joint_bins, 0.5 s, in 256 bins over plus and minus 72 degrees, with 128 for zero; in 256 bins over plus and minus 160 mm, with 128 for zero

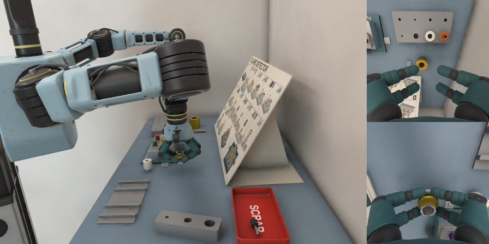R joints 103 39 -115 118 -89 70 104, 396 -114 28, 0 1 -100, -89 46 0, 7, tips 19 -11 108, 19 12 108, -19 14 108, -19 -13 108. L joints 111 34 -113 63 -70 88 89, 590 263 165, 1 0 -100, 44 90 0, 27, tips 18 22 109, 19 -22 109, -19 -22 109, -19 22 109. Torso joints 671. Base. Camera 82 -861 423, 39 87 -31, 90 -43 -8

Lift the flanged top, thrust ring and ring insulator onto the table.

124 127 126 126 123 125 129 0 128 128 128 128 128 128 128 128 128 128 128 128 128 128 128 128 128 128 128 63 128 128 128 128 128 128 128 128 128 128 128 128 128 128 128 128
